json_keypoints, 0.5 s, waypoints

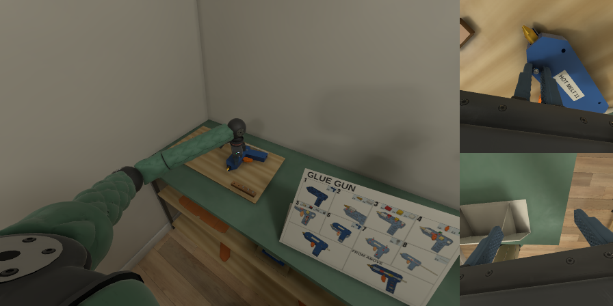R 645 -560 1167, 0 0 -100, 0 -100 0, 110. L 776 224 856, 0 -1 -100, 90 44 0, 15. Base. Head 20 40. Camera 142 26 1480, 71 26 -65, 34 -94 0
{"right": {"points": [644.9, -560.5, 1287.5, 644.7, -495.3, 1167.6, 644.7, -625.3, 1167.4]}, "left": {"points": [776.2, 224.5, 975.6, 791.7, 231.4, 855.5, 760.6, 216.3, 855.6]}, "base": [0.0, 0.0, 0.000], "head": [0.347, 0.699]}

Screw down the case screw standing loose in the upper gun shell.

{"right": {"points": [644.7, -560.1, 1287.7, 644.6, -495.0, 1167.8, 644.6, -625.0, 1167.6]}, "left": {"points": [775.7, 224.1, 975.8, 787.7, 230.4, 855.9, 764.5, 217.5, 855.8]}, "base": [0.5, -0.3, -0.001]}
